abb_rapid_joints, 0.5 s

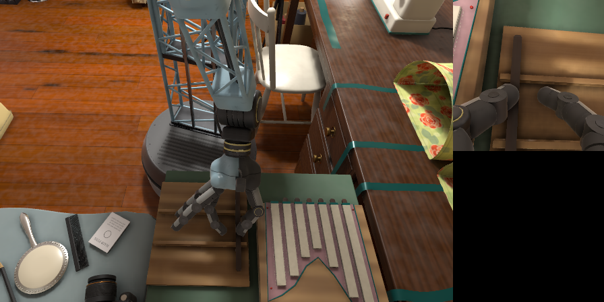R joints -24 78 15 112 25 -55 71, 602 343 48, 63 15 -76, 28 -96 5, 20, tips 0 -23 176, 30 124 157, 0 20 178, -30 124 157. Torso joints 773. Camera 852 396 706, -56 -16 -81, -30 95 2
MoveAbsJ [-23.7,78.2,15.3,111.7,25.0,-54.5,71.0], vmax, fine, tool0;
g_MoveTo 20.0;
Set_thumb [0.0,-23.0,175.8];
Set_index [30.3,124.4,156.9];
Set_middle [0.0,20.3,178.3];
Set_ring [-30.3,124.3,157.3];
Set_torso [773.0];

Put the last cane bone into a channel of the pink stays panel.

MoveAbsJ [-24.8,78.6,15.7,110.1,26.8,-53.7,70.0], vmax, fine, tool0;
g_MoveTo 19.9;
Set_thumb [0.0,-22.8,176.0];
Set_index [30.3,124.5,156.8];
Set_middle [0.0,21.0,178.2];
Set_ring [-30.3,124.3,157.4];
